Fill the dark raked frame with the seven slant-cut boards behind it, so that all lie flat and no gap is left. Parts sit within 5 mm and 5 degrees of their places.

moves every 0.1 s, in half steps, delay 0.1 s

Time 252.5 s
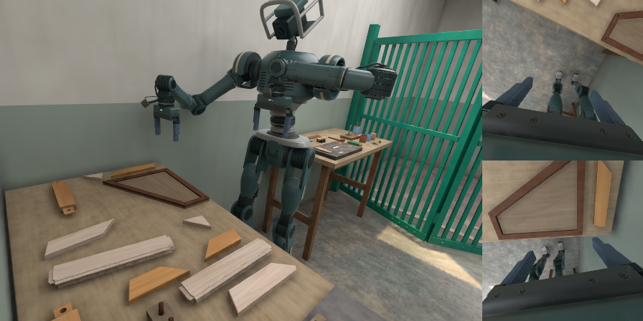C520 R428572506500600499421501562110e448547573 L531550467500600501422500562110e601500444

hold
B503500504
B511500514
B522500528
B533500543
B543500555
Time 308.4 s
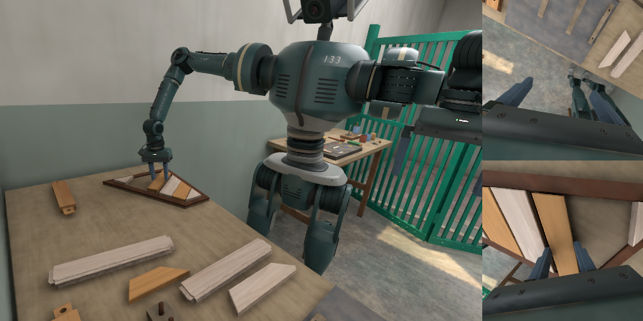C520 R426613487509600499401509505043e442496524 L591539354500600501417499555110e662498369

R512500491500500500510
R506500495500500500507
hold
hold
hold
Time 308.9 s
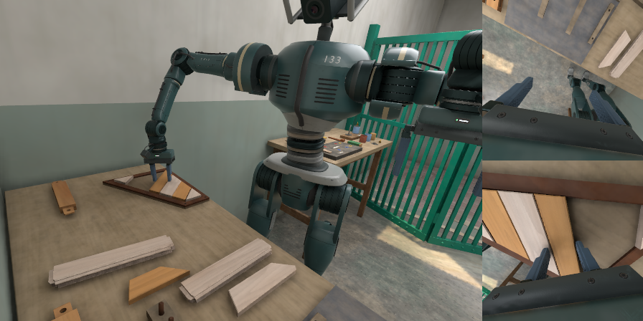C520 R428614486509600499401509505050e442497524 L591539354500600501417499555110e662498369

R503498500
R507498500
R507500500
R507500500
hold
hold
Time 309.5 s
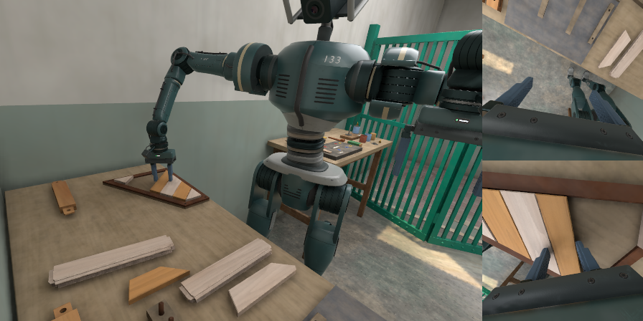C520 R429613486509600499401509505051e442496524 L591539354500600501417499555110e662498369

hold
R499500502
R497496500
R497484498
R500470490500502500500
R506464462500508500500
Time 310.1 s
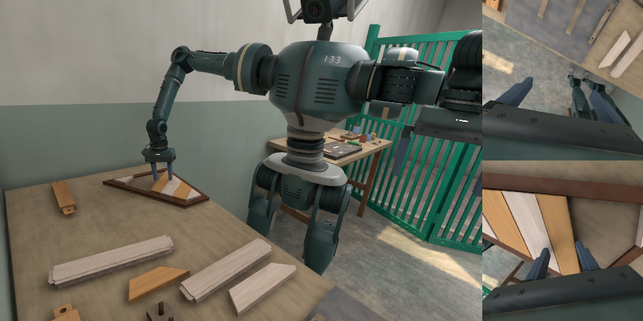C520 R429611485509600499401509505050e442495524 L591539354500600501417499555110e662498369

R517466428500514500510
R526474399502520501500
R530480385503522502500
R530486377503524502500
R532490376500524503500
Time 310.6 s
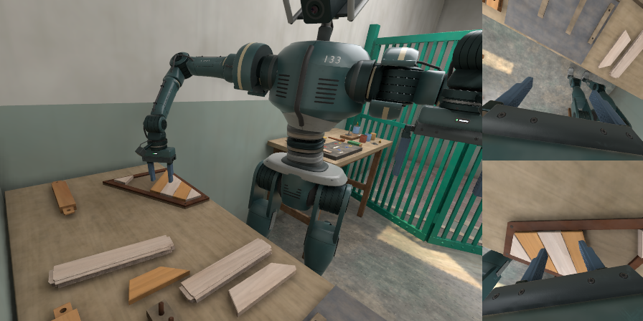C520 R435604463508600499402508520060e441501523 L591539354500600501417499555110e662498369

R532494371500526503500e489600442
R532498376500526503500e493598424
R530498375502524504500
R534500375500524503500
R532500376500524503500
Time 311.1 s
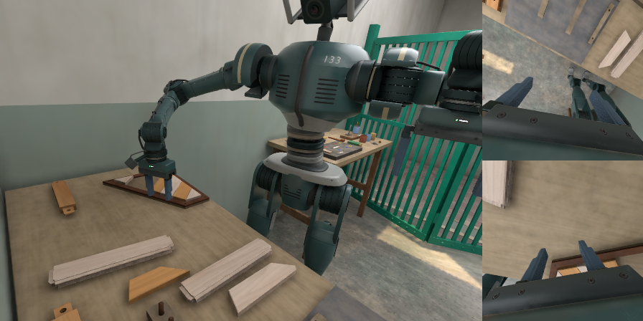C520 R442602430505600499409505541060e439527507 L591539354500600501417499555110e662498369

R532502376500524503500
R533502374502524504500
R534502375502524504500
R533502377499524504500
R532504376499524504500
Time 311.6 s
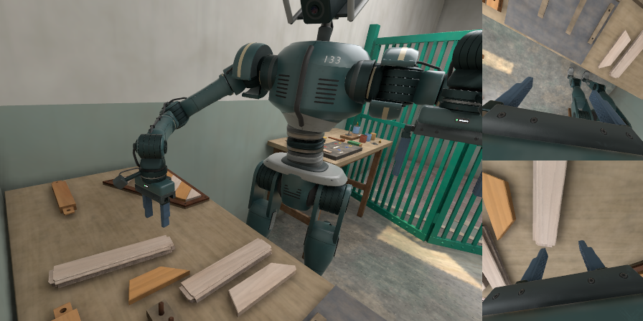C520 R450602398503600499420502560060e444543477 L591539354500600501417499555110e662498369

R530508377499524504500
R531510380499524504500
R528514398499520504500
R521520423499514502500
R512524451499508502500
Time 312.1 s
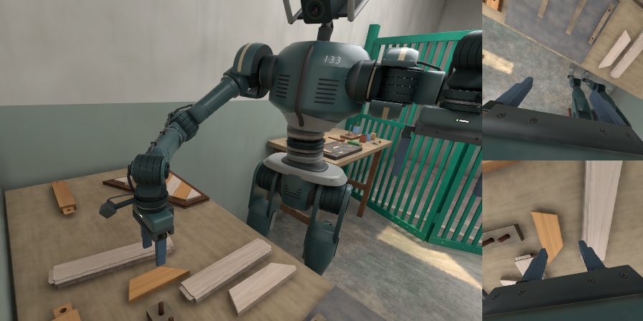C520 R457605368500600500434500575060e457545446 L591540354500600501417499555110e662498369

R505522474499504502500
R501514488
R500508497
hold
hold
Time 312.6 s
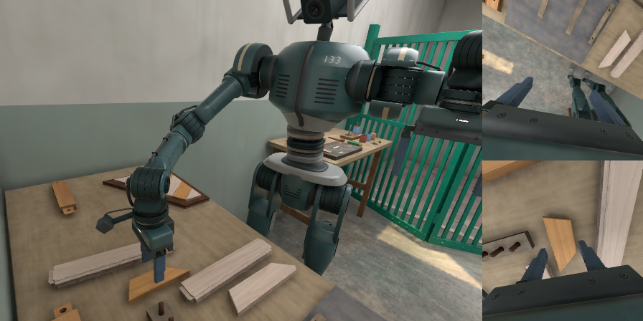C520 R458609363499600500436500577060e463544438 L591539354500600501417499555110e662498369

hold
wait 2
R502510501
R502520501500500497500
R502526501
R500524500
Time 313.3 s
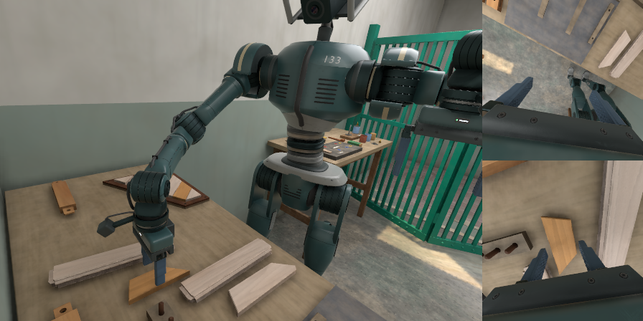C520 R459612363500600499436501577060e464545438 L591539354500600501417499555110e662498369

R500520500
R499516502500500500485
R500508500
R500504500
hold
